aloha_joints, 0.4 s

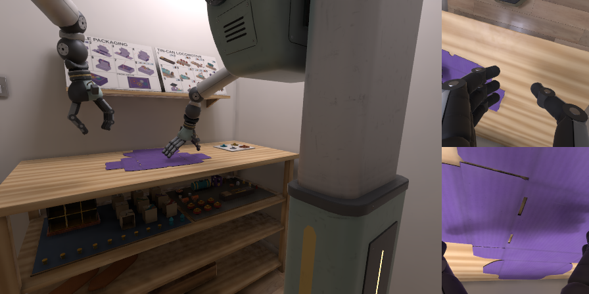R joints 84 6 -125 53 -41 3 44, 720 -68 826, 32 10 -94, -21 98 3, 126, tips 0 -102 125, 23 101 130, 0 101 130, -23 101 130. L joints 113 55 -125 99 -64 16 53, 539 329 993, 2 -17 -99, -16 97 -17, 45, tips 0 32 145, 23 -31 147, 0 -31 147, -23 -31 147. Torso joints 798. Base. Camera -278 398 1059, 80 -57 -18, -58 -82 1
[1.967, 0.960, -2.184, 1.725, -1.119, 0.284, 0.922, 0.36, 0.000, 0.032, 0.145, 0.023, -0.031, 0.147, 0.000, -0.031, 0.147, -0.023, -0.031, 0.147, 1.468, 0.099, -2.183, 0.922, -0.720, 0.056, 0.776, 1.00, 0.000, -0.102, 0.125, 0.023, 0.101, 0.130, 0.000, 0.101, 0.130, -0.023, 0.101, 0.130, 0.798, 0.000, 0.000, 0.000]

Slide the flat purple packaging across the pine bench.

[1.967, 0.960, -2.184, 1.724, -1.119, 0.284, 0.921, 0.36, 0.000, 0.032, 0.145, 0.023, -0.031, 0.147, 0.000, -0.031, 0.147, -0.023, -0.031, 0.147, 1.440, 0.077, -2.191, 0.865, -0.707, 0.073, 0.760, 1.00, 0.000, -0.103, 0.125, 0.023, 0.102, 0.128, 0.000, 0.102, 0.128, -0.023, 0.102, 0.128, 0.798, 0.000, 0.000, 0.000]
